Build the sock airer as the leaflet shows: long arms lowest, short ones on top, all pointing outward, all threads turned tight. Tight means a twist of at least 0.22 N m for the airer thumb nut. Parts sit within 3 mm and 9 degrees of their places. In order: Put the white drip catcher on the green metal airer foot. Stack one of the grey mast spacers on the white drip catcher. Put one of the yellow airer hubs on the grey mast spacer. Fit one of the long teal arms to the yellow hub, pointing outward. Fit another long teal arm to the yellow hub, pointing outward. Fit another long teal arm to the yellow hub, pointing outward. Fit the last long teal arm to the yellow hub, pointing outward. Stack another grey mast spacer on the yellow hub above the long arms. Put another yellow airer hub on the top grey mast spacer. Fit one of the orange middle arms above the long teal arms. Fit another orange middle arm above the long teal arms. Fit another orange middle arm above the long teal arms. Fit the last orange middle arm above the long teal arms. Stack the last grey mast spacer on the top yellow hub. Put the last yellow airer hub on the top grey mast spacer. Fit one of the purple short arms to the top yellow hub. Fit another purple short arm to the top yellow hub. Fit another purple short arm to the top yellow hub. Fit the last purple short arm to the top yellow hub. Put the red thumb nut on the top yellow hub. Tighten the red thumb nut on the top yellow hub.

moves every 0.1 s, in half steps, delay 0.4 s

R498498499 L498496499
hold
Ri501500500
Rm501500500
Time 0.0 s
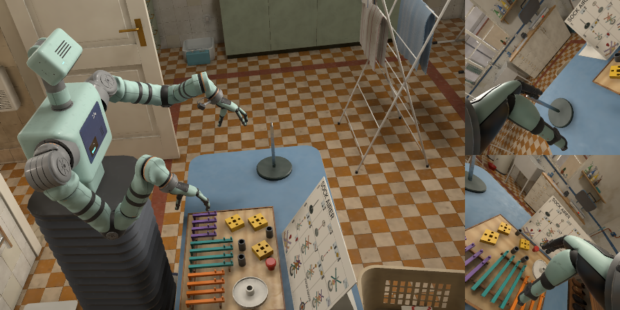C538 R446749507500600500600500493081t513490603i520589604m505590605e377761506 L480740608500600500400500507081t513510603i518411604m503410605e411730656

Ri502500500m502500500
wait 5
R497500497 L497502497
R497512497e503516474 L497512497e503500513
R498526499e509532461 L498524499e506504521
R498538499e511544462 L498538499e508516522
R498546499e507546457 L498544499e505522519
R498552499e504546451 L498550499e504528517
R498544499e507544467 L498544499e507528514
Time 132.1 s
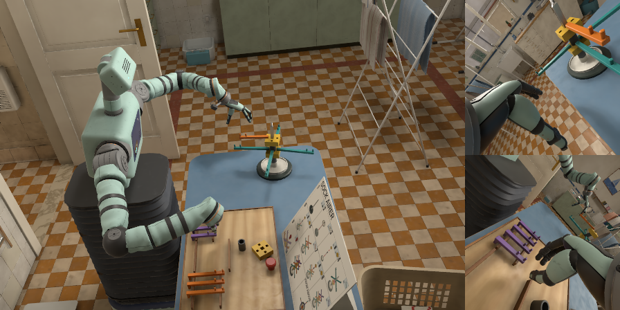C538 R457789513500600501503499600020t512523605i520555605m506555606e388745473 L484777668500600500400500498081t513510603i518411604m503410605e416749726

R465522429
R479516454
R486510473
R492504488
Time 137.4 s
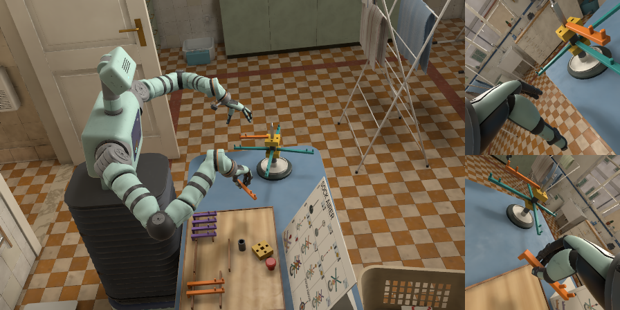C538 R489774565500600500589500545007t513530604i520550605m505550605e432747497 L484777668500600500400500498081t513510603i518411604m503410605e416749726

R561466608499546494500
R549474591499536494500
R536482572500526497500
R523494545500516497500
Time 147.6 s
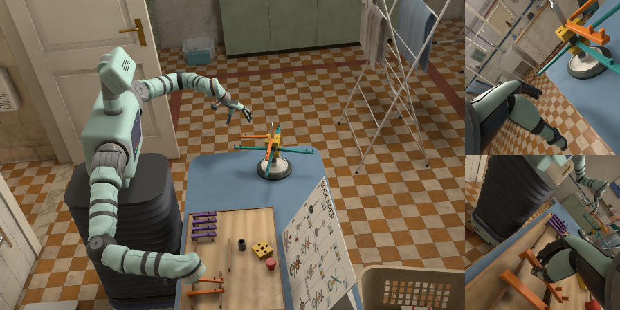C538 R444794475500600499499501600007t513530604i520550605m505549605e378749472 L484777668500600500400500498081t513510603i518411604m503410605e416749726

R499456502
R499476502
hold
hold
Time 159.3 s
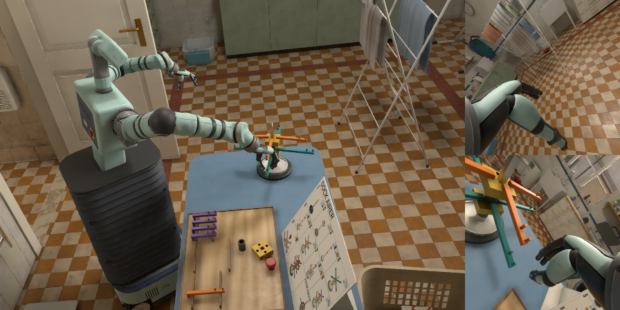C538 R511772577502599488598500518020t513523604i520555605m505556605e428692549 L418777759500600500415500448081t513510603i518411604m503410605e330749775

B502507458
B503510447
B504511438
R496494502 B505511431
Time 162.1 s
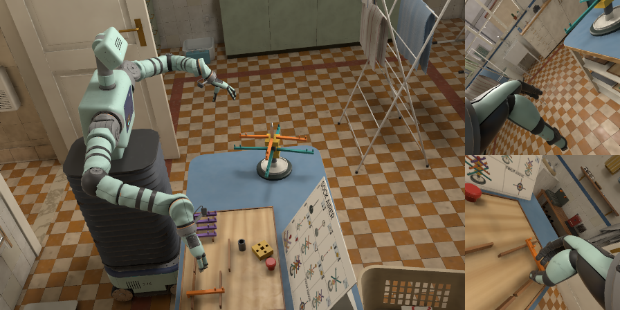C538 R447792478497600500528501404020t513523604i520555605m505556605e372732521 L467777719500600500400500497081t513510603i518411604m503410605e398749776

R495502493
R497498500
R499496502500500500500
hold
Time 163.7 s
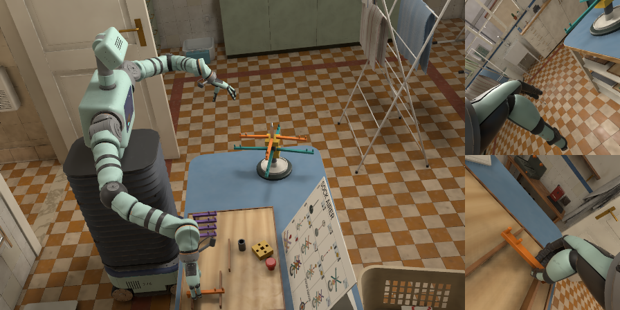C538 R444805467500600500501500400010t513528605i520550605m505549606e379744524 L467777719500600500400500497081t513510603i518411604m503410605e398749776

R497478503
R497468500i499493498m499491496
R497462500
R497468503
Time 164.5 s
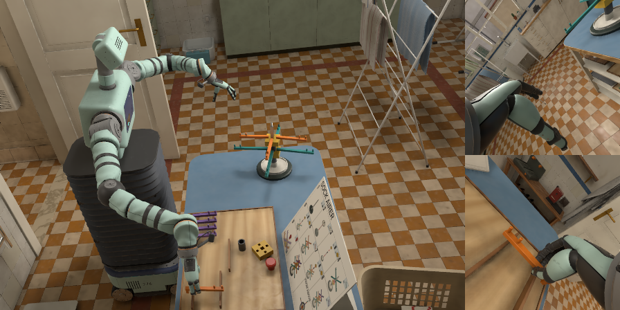C538 R444798467500600500501500400007t513529604i520550605m505548605e378740523 L467777719500600500400500497081t513510603i518411604m503410605e398749776

hold
hold
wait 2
R497494503
hold
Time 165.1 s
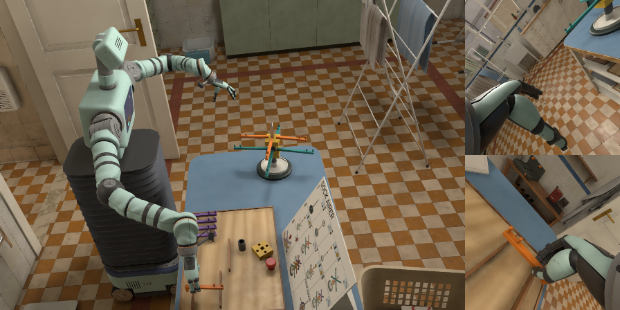C538 R445797467500600500501500400007t513529604i520550605m505548605e378739523 L467777719500600500400500497081t513510603i518411604m503410605e398749776

hold
R496496502
hold
R500484513
R504466532
R508452562
R514444592
R519446612500496500500
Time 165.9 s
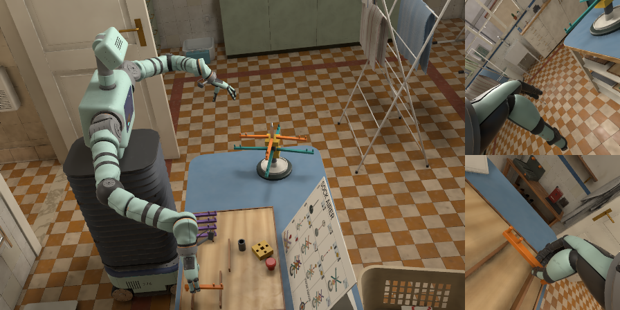C538 R444797467500600500501500400007t513529604i520550605m505548605e377738523 L467777719500600500400500497081t513510603i518411604m503410605e398749776

R521452622500488500500
R524456624502482501500
R525460623503478500500
R527462621503476500500
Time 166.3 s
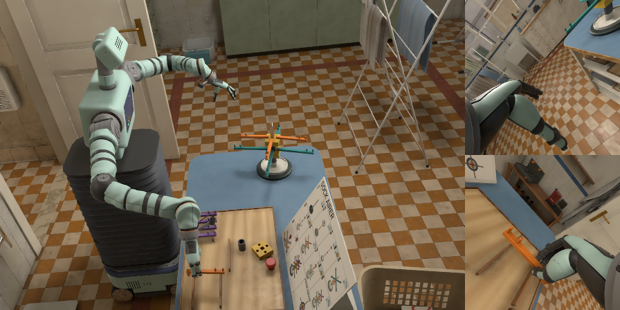C538 R447788482500600499501499400007t513529604i520550605m505548605e374729522 L467777719500600500400500497081t513510603i518411604m503410605e398749776

R527462621503474500500
R531462622501472498500
R531464622501470498500
R532466623503470500500
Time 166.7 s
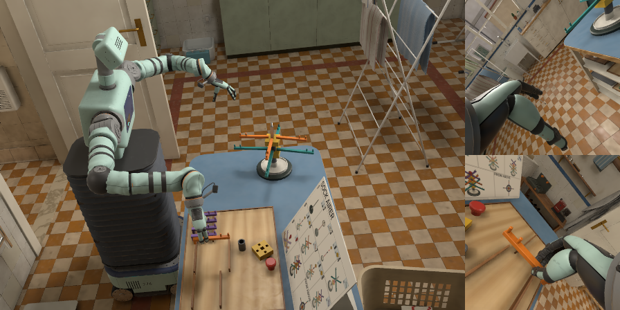C538 R453779509501600499515499401007t513529604i520550605m505548605e375724522 L467777719500600500400500497081t513510603i518411604m503410605e398749776

R534466622501468498500
R537466622501466498500
R537466622501468498500
R538468620500468500500e582526545
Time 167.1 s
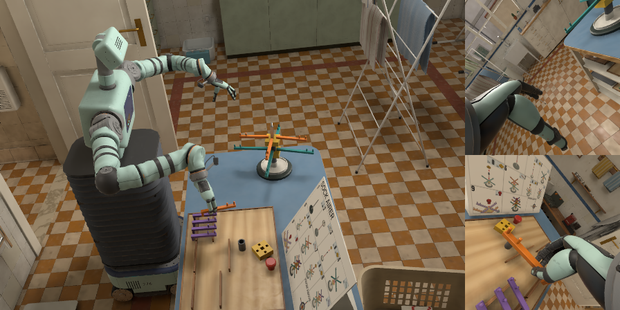C538 R459772535501600499536499407007t513529604i520550605m505548605e385729524 L467777719500600500400500497081t513510603i518411604m503410605e398749776

R539468619501466498500e583524554
R542468618501466498500e581518559
R543470617501466498500e578502563
R546470617503468497500t500516494i499493497m499492497e573496569
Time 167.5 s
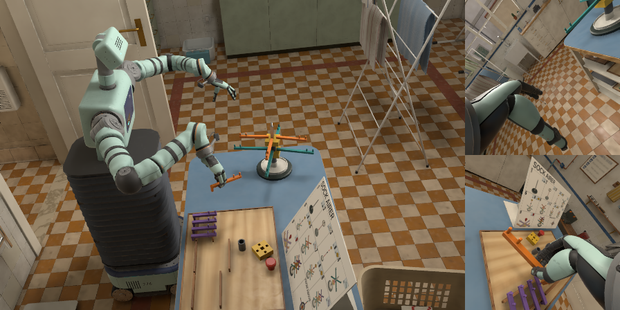C538 R469765564502600499560498420007t513529604i520550605m505548605e401734532 L467777719500600500400500497081t513510603i518411604m503410605e398749776

R547472615503468497500e569508576
R550470612501468498500e565516585
R554472610501468498500
R560474610503470497500
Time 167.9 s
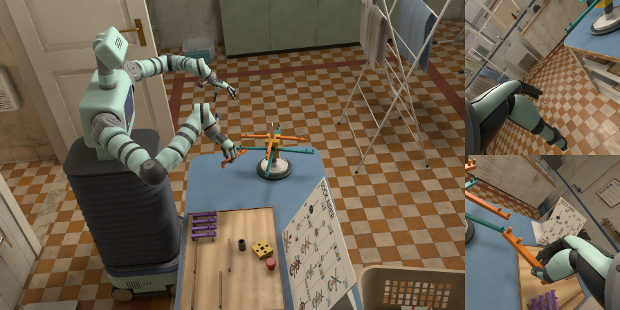C538 R478760587502600500576498435007t513529604i520550605m505548605e418735546 L467777719500600500400500497081t513510603i518411604m503410605e398749776

R564478608503470497500
R572480601503472497500
R578484594504474495500e528500610
R587498580504476495500
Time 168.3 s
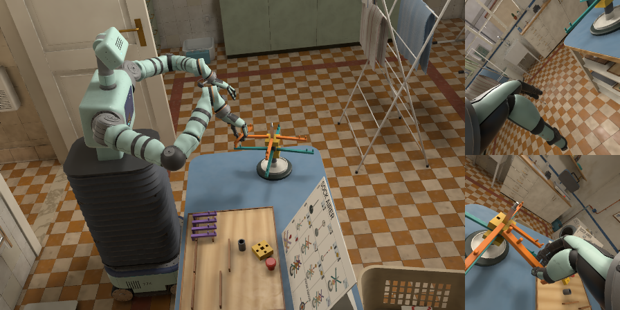C538 R490754612502600501589498455007t513530604i520549605m505549606e431737566 L467777719500600500400500497081t513510603i518411604m503410605e398749776

R595520558501476496500
R583538525501482496500
R553550492502492494500
R525548476502498494500
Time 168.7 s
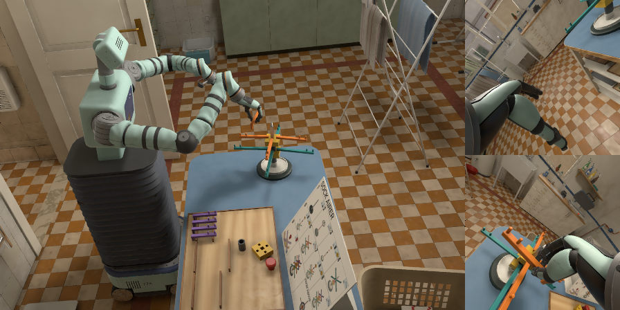C538 R506750634502600502597499474007t513530604i520549605m505549606e438735589 L467777720500600500400500497081t513510603i518411604m503410605e398749776

R508536475
R498520483
hold
hold
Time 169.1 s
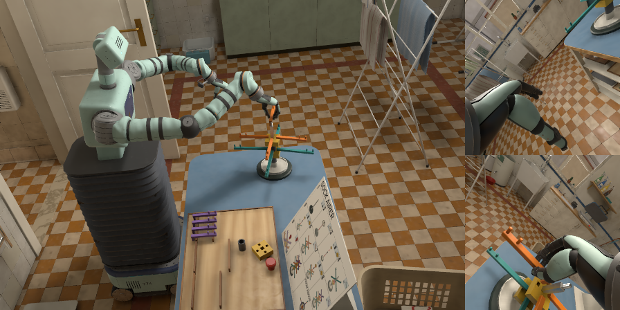C538 R521759639502600503599498484007t513530604i520549605m505549606e438734598 L467777720500600500400500497081t513510603i518411604m503410605e398749776

hold
R497498497
hold
hold
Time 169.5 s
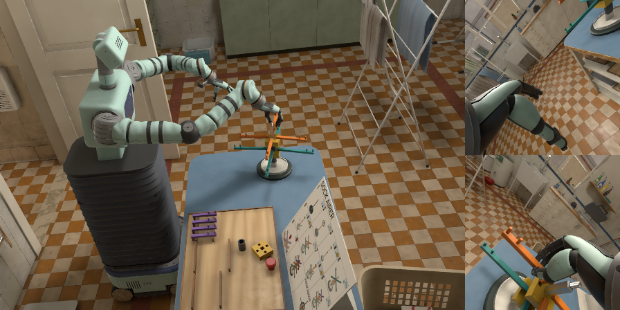C538 R522763637504600503599497484007t513530604i520549605m505549606e438736596 L467777720500600500400500497081t513510603i518411604m503410605e398749777

R497498495
R495498493
hold
hold
hold
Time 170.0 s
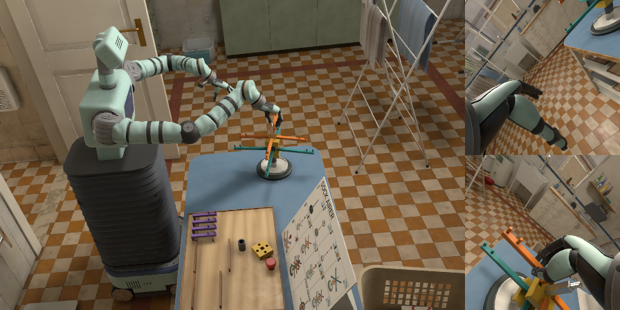C538 R522763637504600503599497484007t513530604i520549605m505549606e438737596 L467777720500600500400500497081t513510603i518411604m503410605e398749777

R497498497498502499500
R497500497497506500500
R497502497497508500500
R497506497
R497508497t502515494i498493498m500491495
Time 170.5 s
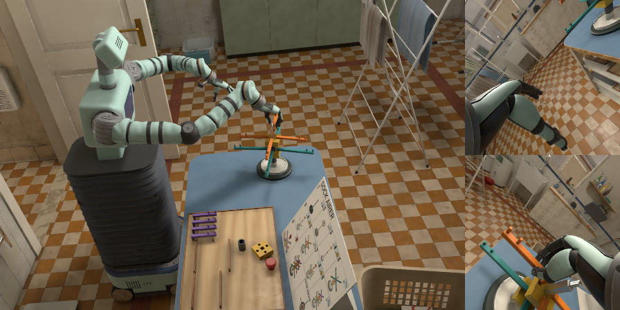C538 R522764636504600503599496483007t513530604i520549605m505549606e438737595 L467777720500600500400500497081t513510603i518411604m503410605e398749777

R497508497
R497504497
hold
R496498499
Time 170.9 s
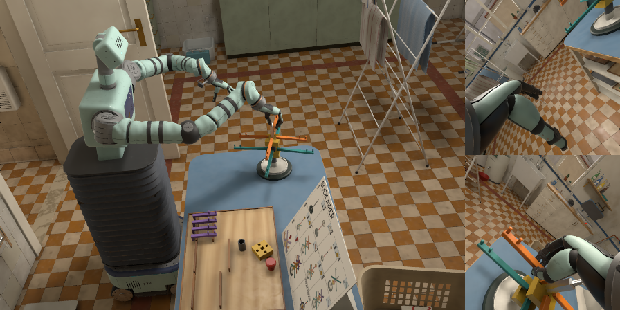C538 R522766636504600501598496480007t513530604i520549605m505549606e438737596 L467777720500600500400500497081t513510603i518411604m503410605e398749777

hold
hold
hold
hold
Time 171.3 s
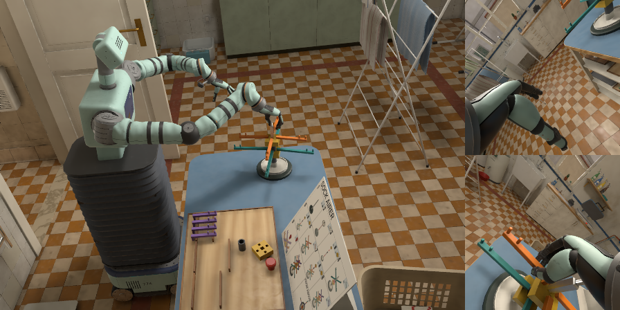C538 R522767636504600501598496480007t513529604i519550605m505548605e438738597 L467777720500600500400500497081t513510603i518411604m503410605e398749777

R495500496503498500500
R495506496506494499500
R495508496506494499500
R495508496506494499500
R495508496507494498500
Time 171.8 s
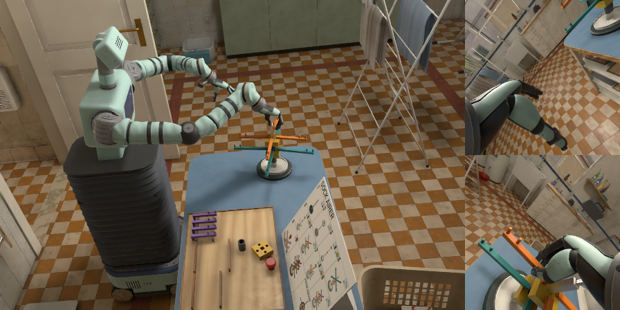C538 R522767636504600501598496480007t513529604i519550605m505548605e438738596 L467777720500600500400500497081t513510603i518411604m503410605e398749777

R495506496504496498500
hold
Rt500515494m500493497
hold
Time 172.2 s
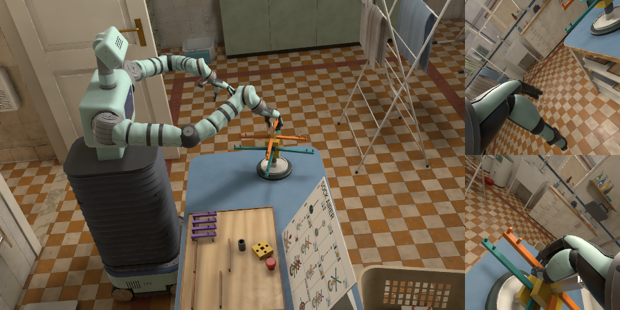C538 R522769636504600506599497485007t513529604i519550605m505548605e437741593 L467777720500600500400500497081t513510603i518411604m503410605e398749777

hold
R497498497t500508498i500496499m500496499
R497500497t501500500i500500501m499500500
Rt500499500i500501500m499501500
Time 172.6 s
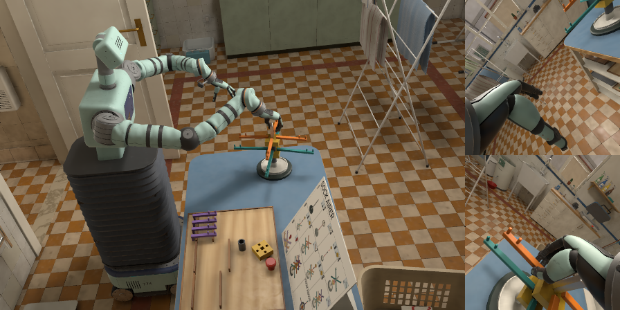C538 R522770636505600507599496486007t513529604i519550605m505548605e437741592 L467777720500600500400500497081t513510603i518411604m503410605e398749777

Rt500499500i500502500m500502500
Rt500498499i500502499m500502499
Rt500498500i500503500m500503500
Rt500496500i500504500m500503500
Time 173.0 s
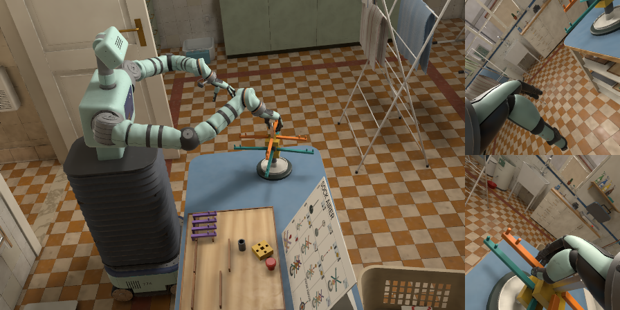C538 R522770636505600507599496486009t514528604i520550606m505549606e437742592 L467777720500600500400500497081t513510603i518411604m503410605e398749776

R497494497i500502500m500504500
R497486497t499498500i500502500
R496474499t499498500i500502500m500504500
R496462499t499493500i500508500m500508500
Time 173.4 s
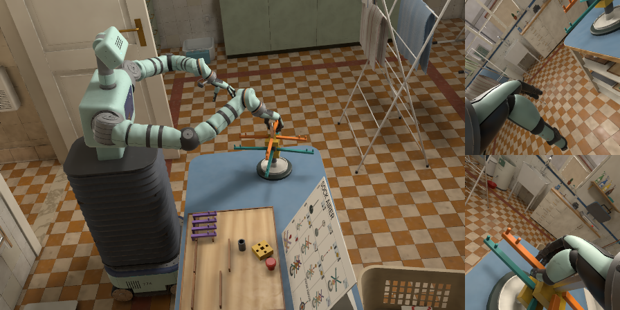C538 R522770636505600507599496486015t514526604i520553605m505552605e437742592 L467777720500600500400500497081t513510603i518411604m503410605e398749776

R497450497t499490500i500509500m500510500
R495434496
R493422489
R484414469e502460478
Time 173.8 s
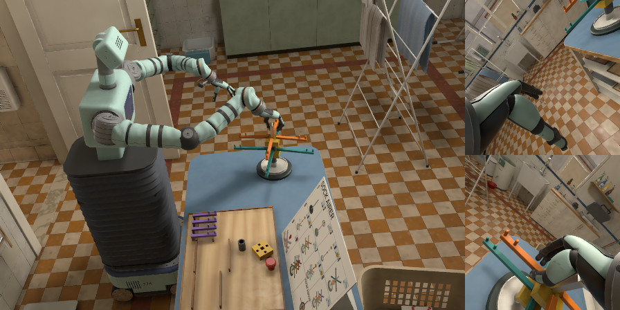C538 R522767636505600507599496486020t513523604i520556605m505556605e437740592 L467777720500600500400500497081t513510603i518411604m503410605e398749777

R475416443503500500500
R464452412507504501500
R457496389511508499500
R455528379514508499500
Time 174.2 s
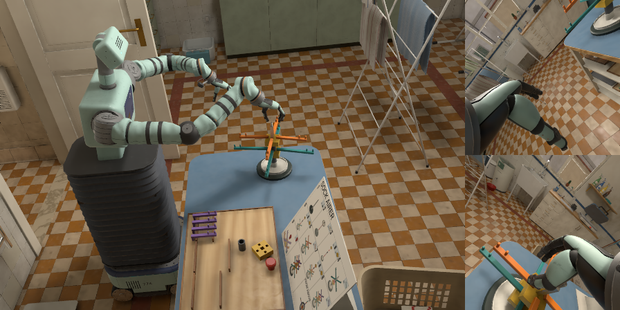C538 R521752634505600507599496486037t512514604i520564605m505565605e438732591 L467777720500600500400500497081t513510603i518411604m503410605e398749777

R454544381516510500500
R455550385516510500500
R457554386516512500500
R459556387517512498500
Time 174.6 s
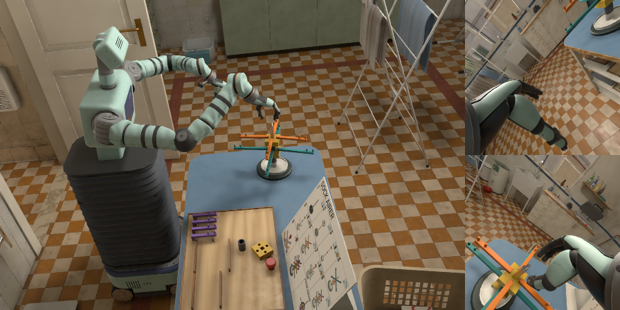C538 R514746615507599513598496482038t512514604i520564605m505565605e432737569 L467777720500600500400500497081t513510603i518411604m503410605e398749777

R459558387518512497500
R459558387518512497500
R460556386517512496500
R460554389517512496500
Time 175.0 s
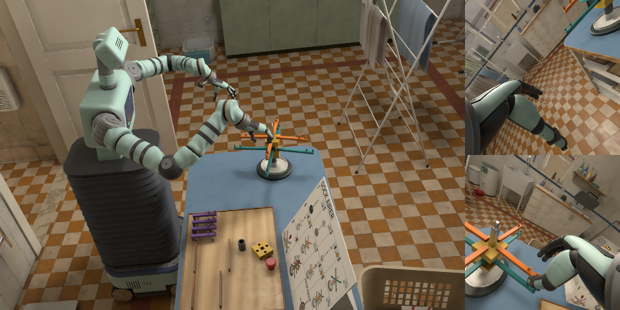C538 R505757590509597524596497473038t512514604i520564605m505565605e417748548 L467777719500600500400500497081t513510603i518411604m503410605e398749777

R460554389517512496500
R460554389515512494500
R460552389514512496500
R460552389514510496500
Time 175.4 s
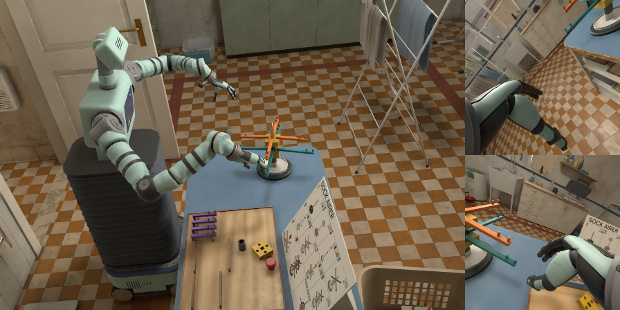C538 R497770566515592536594498465038t512514604i520564605m505565605e398754535 L467777719500600500400500497081t513510603i518411604m503410605e398749777

R463550388512510495500e460528498
R463550388508508496500e475528505
R463548394505506497500
R469540412
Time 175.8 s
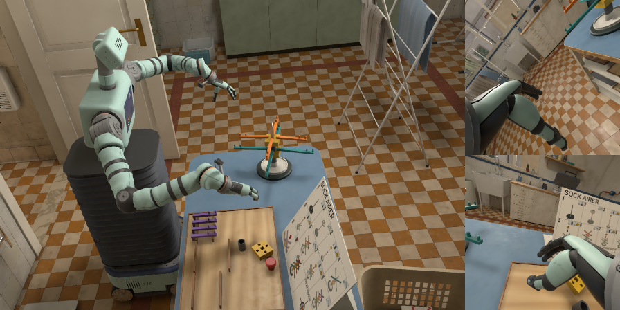C538 R489782541522586545590500457038t512514604i520564605m505565605e383759530 L467777719500600500400500497081t513510603i518411604m503410605e398749777

R477530434500502500500
R486520460
R491512480
R496504492
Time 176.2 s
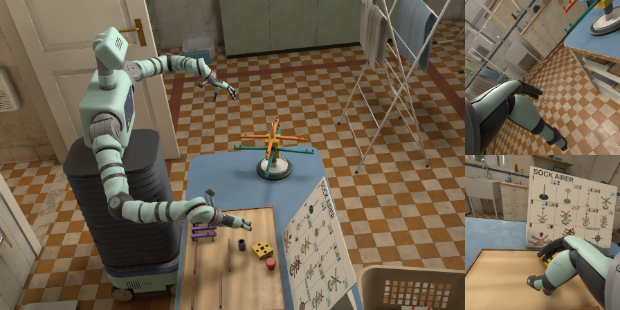C538 R481793517527582550588500452038t512514604i520564605m505565605e379763531 L467777719500600500400500497081t513510603i518411604m503410605e398749776

hold
hold
hold
hold
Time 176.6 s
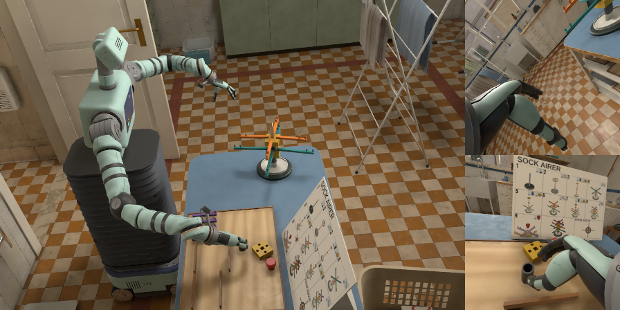C538 R478798509527582550588500452038t512514604i520564605m505565605e381764531 L467777719500600500400500497081t513510603i518411604m503410605e398749776

hold
R499494504
hold
R499494504
hold
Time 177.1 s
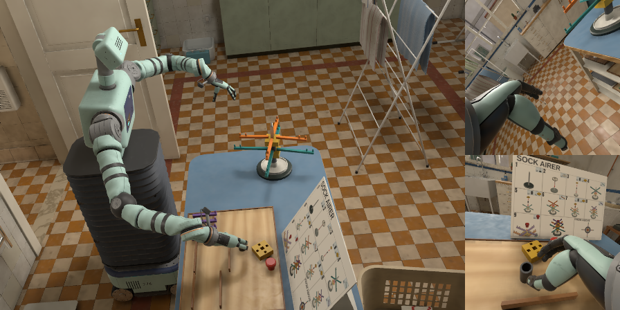C538 R479798509527583550588500452038t512514604i520564605m505565605e381764531 L467777719500600500400500497081t513510603i518411604m503410605e398749776

hold
R497498503
R501508508
R504520517
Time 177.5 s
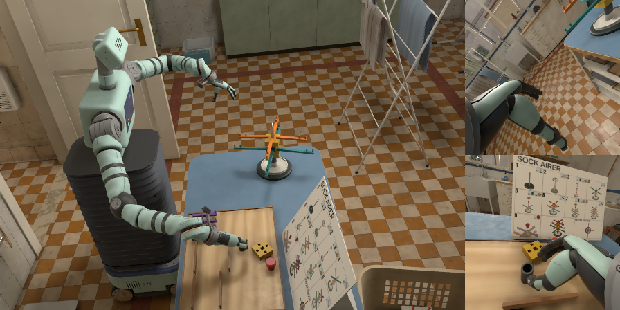C538 R479797509527583550588500452038t512514604i520564605m505565605e381764531 L467777719500600500400500497081t513510603i518411604m503410605e398749776

R507524519
R507522516t500503500i500497500m500497500
R505514512t500509500i500492500m500492500
R501508508t500510500i500491500m500491500
Rt501508499i500497499m500497499
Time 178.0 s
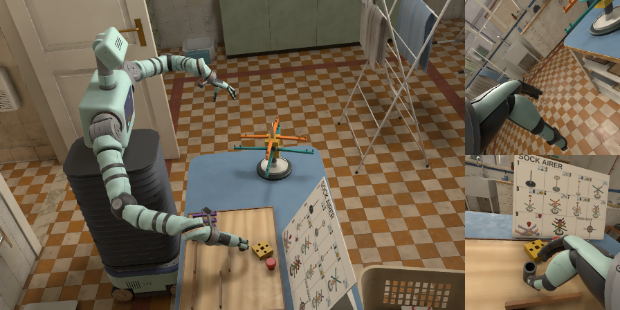C538 R480801511527583550588500452038t512514604i520564605m505565605e381766533 L467777719500600500400500497081t513510603i518411604m503410605e398749776

Rt500499500i500499500m500499500
Rm500495500
Rt501509498i499493499m500494499
Rt502523493i499488497m500489496
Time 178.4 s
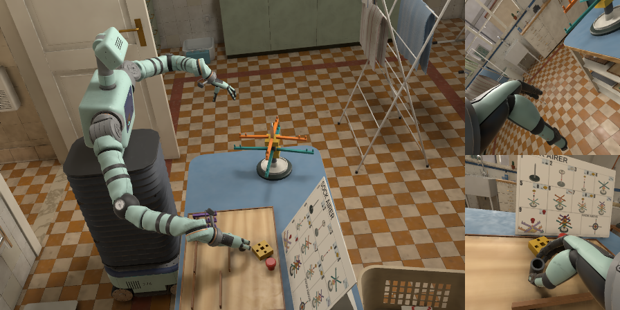C538 R481805513527583550588500452023t512521604i520557605m505558605e382767534 L467777719500600500400500497081t513510603i518411604m503410605e398749776

Rt503527491i499487496m500489495
hold
R499494502t503525490i498486495m499487494
R499488502t503526489m499486494
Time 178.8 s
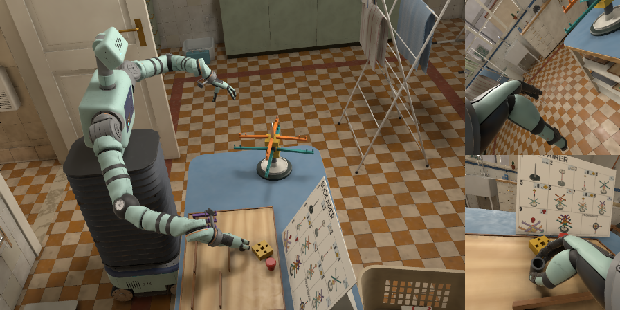C538 R481805513527583550588500452021t513522604i519556605m505555605e382767534 L467777719500600500400500497081t513510603i518411604m503410605e398749776

R499478502t503526490
R496468502
R496464502t503524490m499487494
R499470502t503523491i498487496m498488495
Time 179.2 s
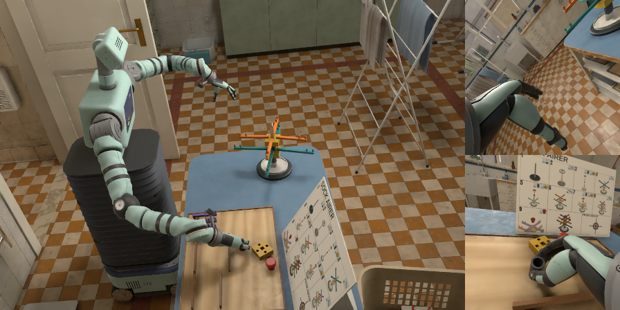C538 R481804513527583550588500452018t513524604i520555605m506555605e382767534 L467777719500600500400500497081t513510603i518411604m503410605e398749776

R499480502t503522492i498488497
R499488502t502521492m499489495
Rt502520493
Ri499488496
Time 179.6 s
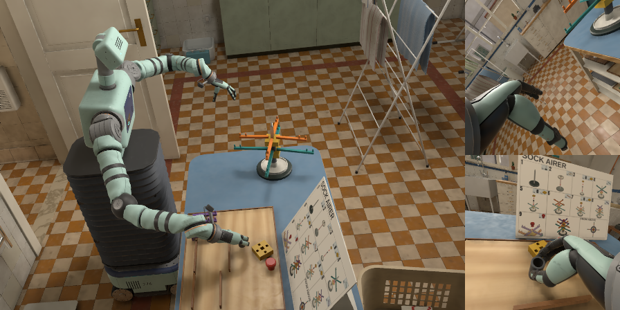C538 R481799513527583549588500452018t513524604i520555605m506555605e381765532 L467777719500600500400500497081t513510603i518411604m503410605e398749776

Rt502519494i499489496m499490496
R499494504t502518494m499491496
R503478521t502518494i498490497
R511458543i498491497
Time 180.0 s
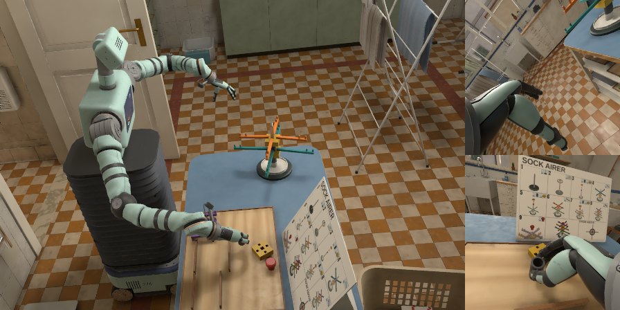C538 R481797513527583550588500452019t513524604i520555605m506555605e381764532 L467777719500600500400500497081t513510603i518411604m503410605e398749776

R522444573t503521493i498489497m500490496
R531436594t503523491i498488496m500489495
R534434603t503524491i498487496
R535434605
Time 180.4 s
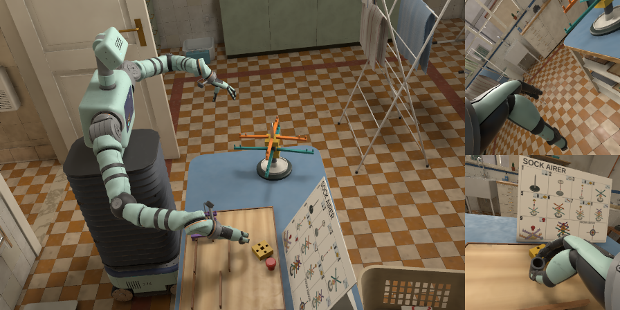C538 R483793518527583549588500452019t512523604i520555605m505554605e380763531 L467777719500600500400500497081t513510603i518411604m503410605e398749776

R535434605
R536434603500498497500e556488518
R536434603e562490526
R536434603t503523492e568486531
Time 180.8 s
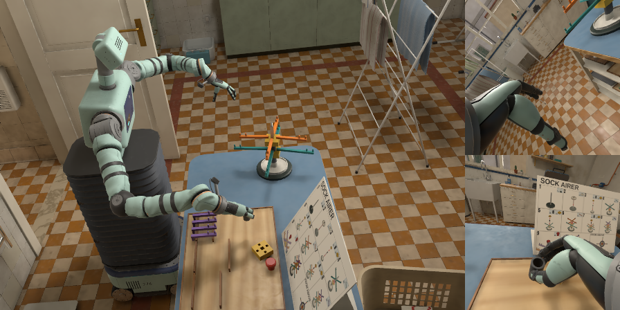C538 R489781537527583549587500452019t513524604i519555605m505554605e385758530 L467777719500600500400500497081t513510603i518411604m503410605e398749776

R536434600
R536434600
R536434603
R536436603t502522492i499488496m499490496
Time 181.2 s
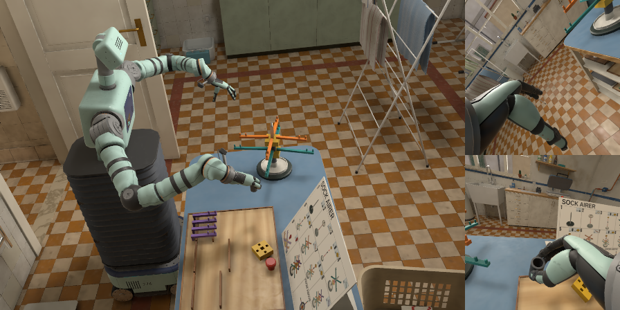C538 R498768559528583549588499452019t513524604i519555605m506554605e397755535 L467777719500600500400500497081t513510603i518411604m503410605e398749776

R536436603
R536438603498500499500
R535444608
R531454607
